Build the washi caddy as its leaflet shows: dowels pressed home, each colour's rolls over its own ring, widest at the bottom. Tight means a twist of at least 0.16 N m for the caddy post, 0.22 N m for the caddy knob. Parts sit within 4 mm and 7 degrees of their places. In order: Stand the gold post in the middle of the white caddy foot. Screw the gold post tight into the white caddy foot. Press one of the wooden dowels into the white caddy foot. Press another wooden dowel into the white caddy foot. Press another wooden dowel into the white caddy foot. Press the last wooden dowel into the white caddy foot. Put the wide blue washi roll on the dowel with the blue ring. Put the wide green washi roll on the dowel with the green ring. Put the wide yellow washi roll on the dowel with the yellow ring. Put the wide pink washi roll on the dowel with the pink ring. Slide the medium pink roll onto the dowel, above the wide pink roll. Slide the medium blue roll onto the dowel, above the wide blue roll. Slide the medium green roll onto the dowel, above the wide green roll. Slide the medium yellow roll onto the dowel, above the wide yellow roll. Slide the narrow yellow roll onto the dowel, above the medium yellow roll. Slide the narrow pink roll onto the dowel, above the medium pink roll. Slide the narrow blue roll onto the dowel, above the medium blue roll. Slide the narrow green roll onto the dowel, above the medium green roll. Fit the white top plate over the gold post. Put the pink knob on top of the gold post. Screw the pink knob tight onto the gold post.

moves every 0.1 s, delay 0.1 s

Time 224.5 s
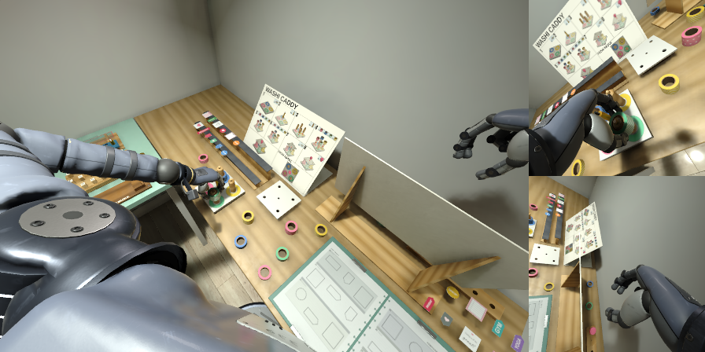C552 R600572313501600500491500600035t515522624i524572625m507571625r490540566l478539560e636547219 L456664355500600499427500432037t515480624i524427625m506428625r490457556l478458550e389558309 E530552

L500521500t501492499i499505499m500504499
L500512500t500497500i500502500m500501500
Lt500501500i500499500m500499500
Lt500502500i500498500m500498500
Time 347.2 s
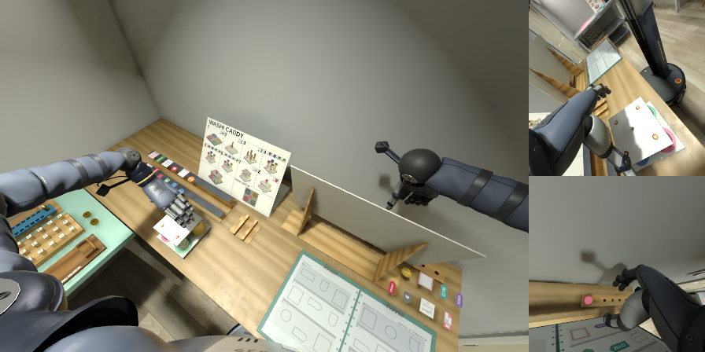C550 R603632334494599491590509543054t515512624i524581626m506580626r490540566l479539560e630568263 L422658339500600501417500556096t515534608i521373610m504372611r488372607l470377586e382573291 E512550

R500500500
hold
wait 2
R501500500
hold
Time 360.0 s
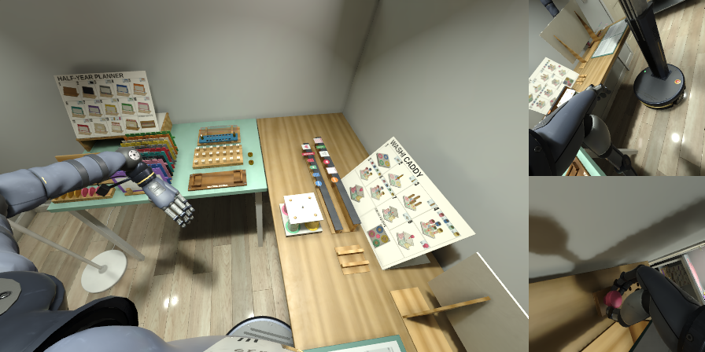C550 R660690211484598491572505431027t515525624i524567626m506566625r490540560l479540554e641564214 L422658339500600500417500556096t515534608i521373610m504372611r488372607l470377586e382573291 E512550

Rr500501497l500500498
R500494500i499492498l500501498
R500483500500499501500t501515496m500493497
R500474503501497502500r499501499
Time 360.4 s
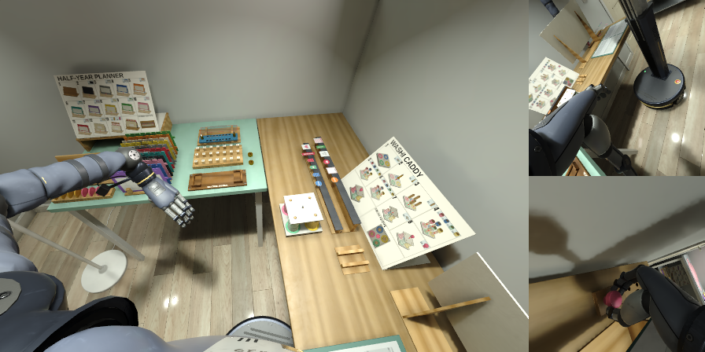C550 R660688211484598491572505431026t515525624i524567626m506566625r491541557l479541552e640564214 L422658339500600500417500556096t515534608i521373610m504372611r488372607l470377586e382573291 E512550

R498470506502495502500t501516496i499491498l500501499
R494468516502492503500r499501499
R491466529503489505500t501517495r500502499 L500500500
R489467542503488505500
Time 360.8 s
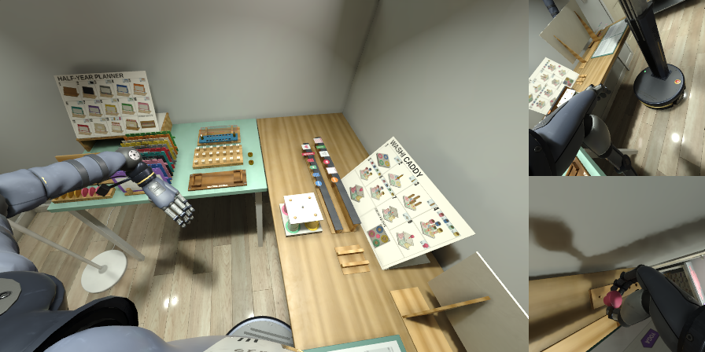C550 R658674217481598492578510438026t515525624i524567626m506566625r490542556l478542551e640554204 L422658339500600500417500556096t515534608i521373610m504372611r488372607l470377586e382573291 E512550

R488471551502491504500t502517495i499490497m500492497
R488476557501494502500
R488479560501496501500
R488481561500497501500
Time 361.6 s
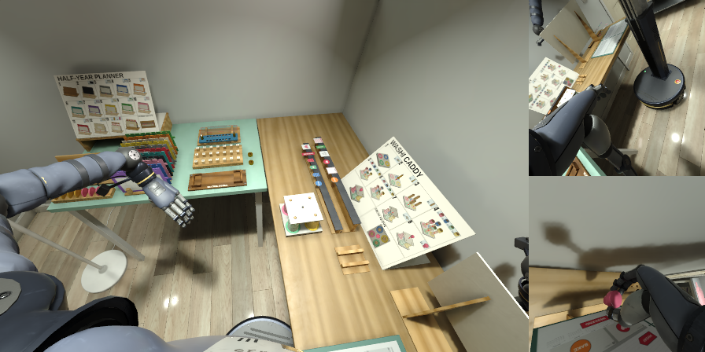C550 R647653265477597491585516450026t515525624i525567625m506566625r490543556l478542551e641558213 L422658339500600500417500556096t515534608i521373610m504372611r488372607l470377586e382573291 E512550

R482477556500499500500e500509542
R477476554500497500500e498507541
R471476550500493501500e496505540
R465479547501489501500
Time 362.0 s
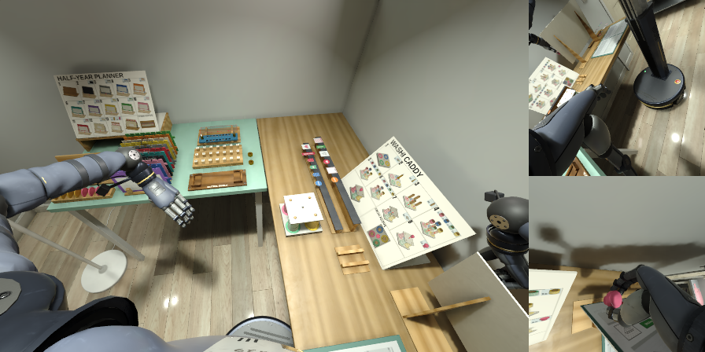C550 R638643290477597490587516453026t515525624i525567625m506566625r490543556l478542551e641562231 L422658339500600500417500556096t515534608i521373610m504372611r488372607l470377586e382573291 E512550

R459483544501484500500
R454488540500480500500
R450492539500478500500
R448495539500479500500e482504544
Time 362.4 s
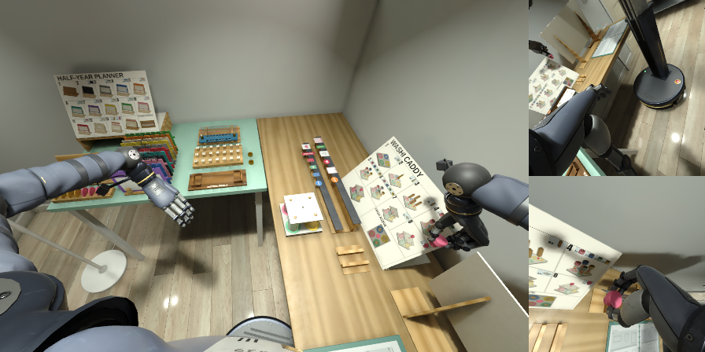C550 R620636308480597485596516477026t515525624i525567625m506566625r490543556l478542551e637564248 L422658339500600500417500556096t515534608i521373610m504372611r488372607l470377586e382573291 E512550

R448497538500480500500t503518495i498491497e478504545
R449500538500481500500e474504545
R448503537500482500500e470506544
R448507536500484500500e466507542
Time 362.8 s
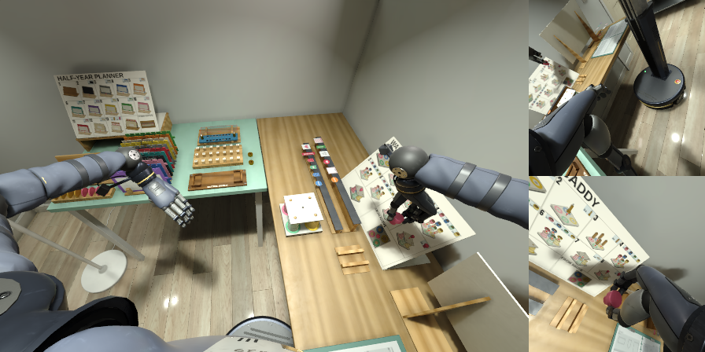C550 R597635325486597479598516507026t515525624i524567625m506566625r490543556l478542551e628566268 L422658339500600500417500556096t515534608i521373610m504372611r488372607l470377586e382573291 E512550

R448510535500487499500e461508541
R447514533501489498500e457511538
R447518531502490497500e453514534
R448522528502492497500e449514531
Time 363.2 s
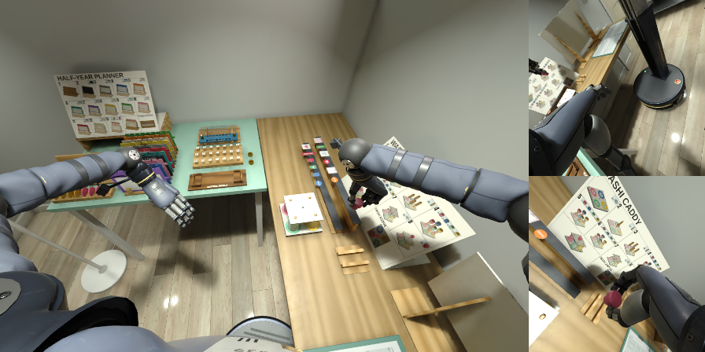C550 R571642342494597477595513528026t516525624i524567625m506566625r490543556l478542551e605571290 L422658339500600500417500556096t515534608i521373610m504372611r488372607l470377586e382573291 E512550

R448525527502494497500e446514526
R449529525503496496500
R451531523503497496500
R458530518503498496500
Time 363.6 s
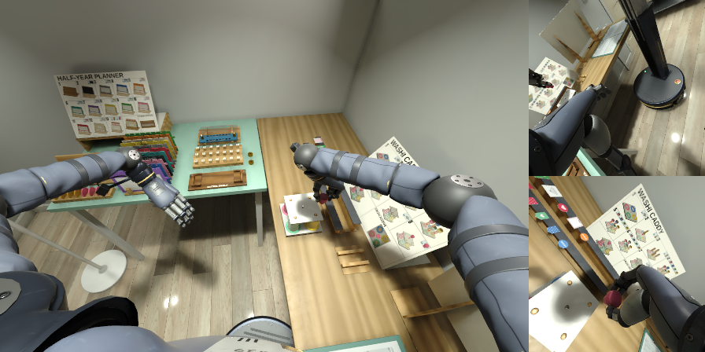C550 R552652352500598479594508534026t516525624i524567625m506566625r490543556l478542551e586577298 L422658339500600500417500556096t515534608i521373610m504372611r488372607l470377586e382573291 E512550

R470526513503499497500
R483518507502500498500e470516497
R495509502
hold
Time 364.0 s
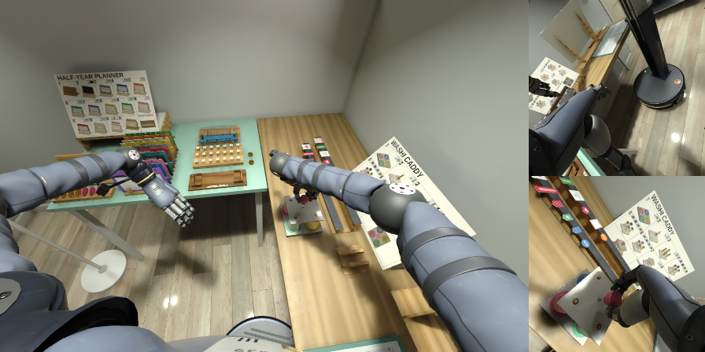C550 R540662357504598480593503536026t516525624i524567625m506566625r490543556l478542551e565585300 L422658339500600500417500556096t515534608i521373610m504372611r488372607l470377586e383573291 E512550

hold
hold
R500501500
R501503500
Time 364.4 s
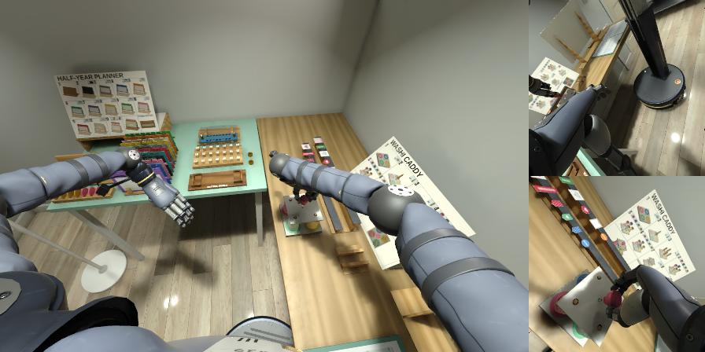C550 R540662357504598481593503536026t516525624i524567625m506566625r490543556l478542551e564586299 L422658339500600500417500556096t515534608i521373610m504372611r488372607l470377586e382573291 E512550

R502504500e500506497
R503504500500500501500e501509496
R502505500t501517496
R501505500
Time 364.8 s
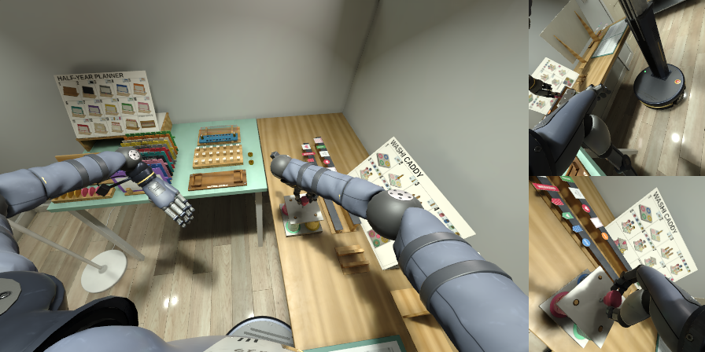C550 R541664357503598481593504536026t516525624i524567625m506566625r490543556l478542551e565588298 L422658339500600500417500556096t515534608i521373610m504372611r488372607l470377586e382573291 E512550

R500505500
R500505500
R500505500
R501505500501500501500
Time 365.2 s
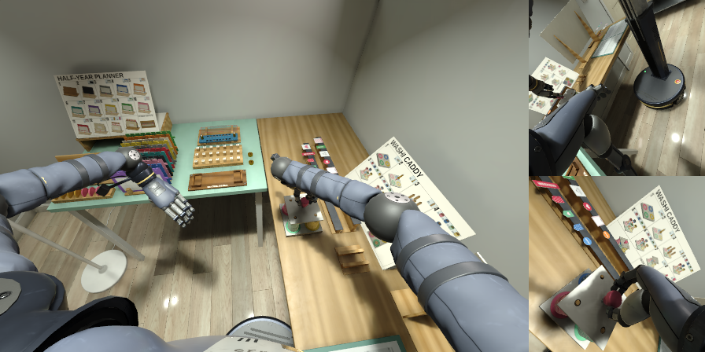C550 R541666357503598481593504536026t515525624i524567625m506565625r490543556l478542551e564589298 L422659339500600500417500556096t515534608i521373610m504372611r488372607l470377586e383573291 E512550

R501504500
R501504500
R500505500
R500507499
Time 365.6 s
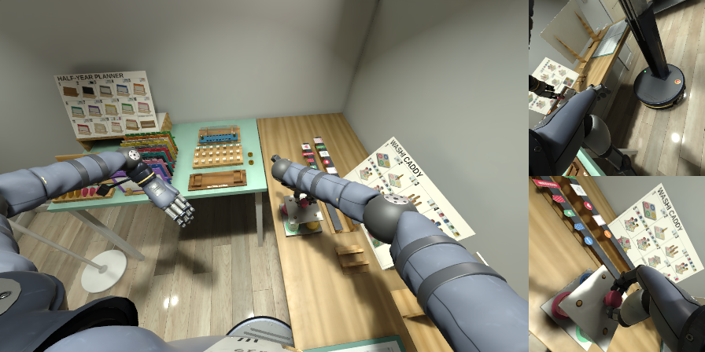C550 R541668357502598482593504536026t515525624i524567625m506565625r490543556l478542551e563590298 L422658339500600500417500556096t515534608i521373610m504372611r488372607l470377586e382573291 E512550

R500500500
hold
hold
hold
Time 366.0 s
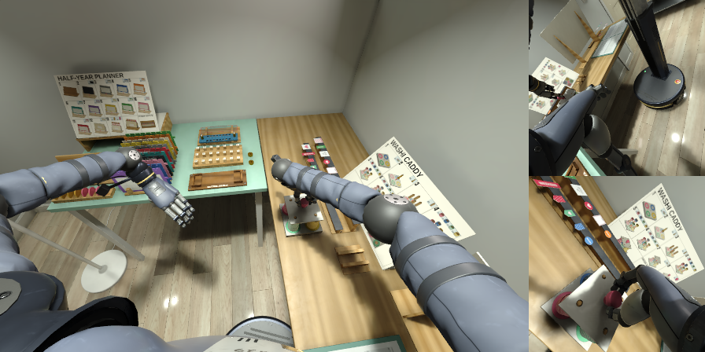C550 R541668357502598482593504536026t514525624i524567625m506565625r490543556l478542551e563590297 L422659339500600500417500556096t515534608i521373610m504372611r488372607l470377586e382573291 E512550

hold
hold
R500500499
hold
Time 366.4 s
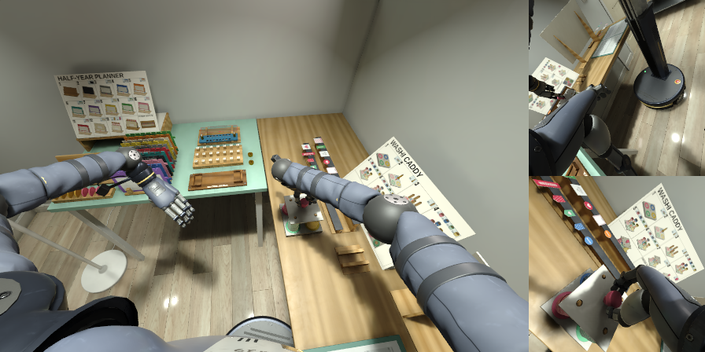C550 R541668357502598482593504536026t515525624i524567625m506565625r490543556l478542551e563590298 L422658339500600500417500556096t515534608i521373610m504372611r488372607l470377586e382573291 E512550

R500499499
hold
R499500499
R499502499
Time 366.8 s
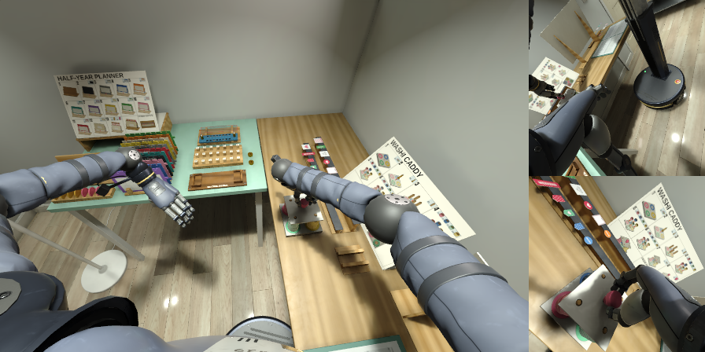C550 R541668357502598482593504536026t515525624i524567625m506565625r490543556l478542551e564590297 L422658339500600500417500556096t515534608i521373610m504372611r488372607l470377586e382573291 E512550

R500503499
R500503500
R500503500
R500503500
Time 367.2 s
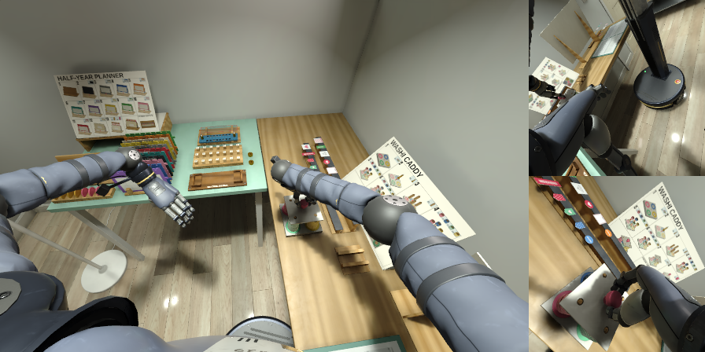C550 R541669357502598482593504536026t515525624i524567625m506565625r490543556l478542551e563591297 L422658339500600500417500556096t515534608i521373610m504372611r488372607l470377586e382573291 E512550

R501503500
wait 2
Rt503517496m500494498
Rt501508498i499496499m500497499
Rt500499500i500501500m500501500
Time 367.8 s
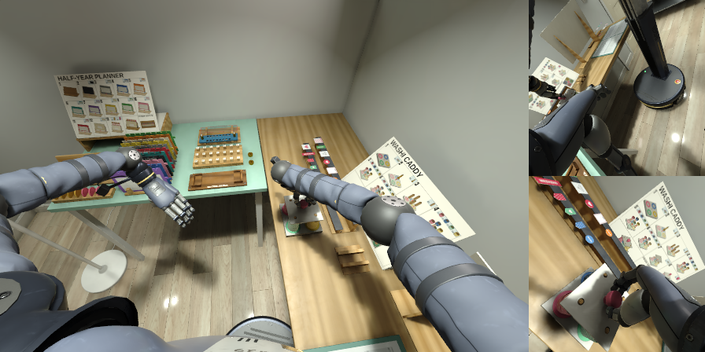C550 R541669357502598482593504536027t515524624i524567625m506566625r490543556l478542551e563591297 L422658339500600500417500556096t515534608i521373610m504372611r488372607l470377586e382573291 E512550

Rt500498500i500502500m500502500
Rt500498500i500503500m500503500
Rt500497500i500504500m500504500
Rt500497500m500504500
Rt500497500
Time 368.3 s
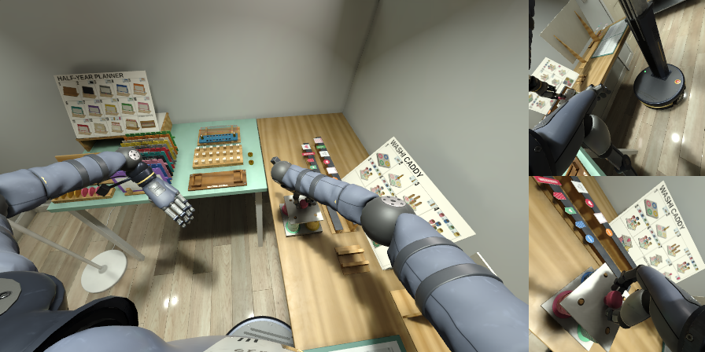C550 R541670357502598482593504536035t515521624i524571625m506570625r490543556l478542551e562591297 L422658339500600500417500556096t515534608i521373610m504372611r488372607l470377586e382573291 E512550

Rt500499500m500503500r500499502l500499501
R500500499503496501500i500501500r500498506l500498505
R500500499508490502500r500499505l500498504
R501500499511487502500m500501500r500499503l501499506
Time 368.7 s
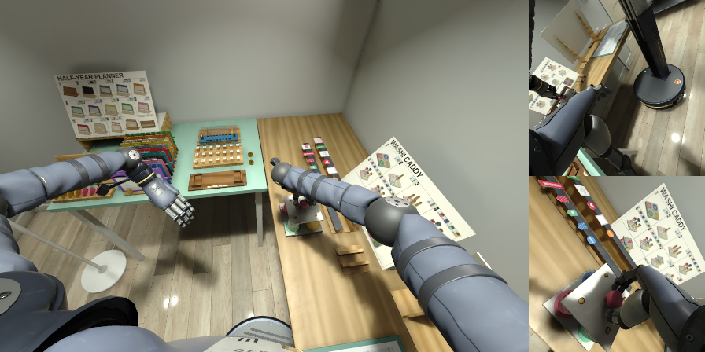C550 R541670357502599488590503542038t514520624i524573625m506573625r490541560l478540554e568592296 L422659339500600500417500556096t515534608i521373610m504372611r488372607l470377586e383573291 E512550

R501500498511486503500r500500502
R501500498508477504500r500500502l501500504
R500500500504462503500r500500502l500500502e541488494
R500500500501452501500r500500502
